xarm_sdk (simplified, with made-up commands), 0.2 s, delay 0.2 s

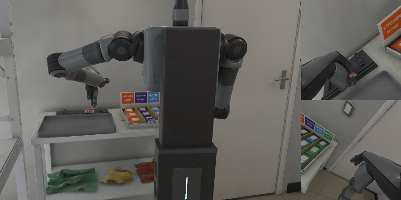R 424 -315 252, 0 0 -100, 100 0 0, 96, tips 17 -13 122, 29 106 123, 6 107 125, -18 107 121. L 588 389 84, 0 0 -100, -99 -14 0, 17, tips 17 -30 123, 25 -64 125, 6 -63 125, -13 -40 66. Base. Camera -1057 233 511, 97 -11 -24, -10 -99 2
right.set_servo_cartesian([424.1, -315.1, 251.9, 180.0, 0.0, 90.0])
right.set_gripper_position(850)
right.move_thumb(16.8, -12.7, 121.9)
right.move_index(29.1, 106.0, 123.5)
right.move_middle(5.6, 107.0, 124.6)
right.move_ring(-18.0, 106.8, 121.1)
left.set_servo_cartesian([588.3, 389.1, 83.8, 179.9, -0.1, -81.8])
left.set_gripper_position(152)
left.move_thumb(16.6, -30.1, 123.4)
left.move_index(25.0, -64.0, 125.0)
left.move_middle(5.6, -63.5, 124.5)
left.move_ring(-13.1, -40.0, 66.3)
base.move(0.0, 0.0, 0.0)

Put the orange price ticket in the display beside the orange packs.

right.set_servo_cartesian([424.0, -315.4, 251.8, 180.0, 0.0, 90.0])
left.set_servo_cartesian([608.3, 421.8, 84.1, 179.9, 0.1, -81.8])
left.set_gripper_position(156)
left.move_thumb(16.7, -30.1, 123.5)
left.move_index(25.2, -64.4, 125.0)
left.move_ring(-13.3, -40.1, 65.7)
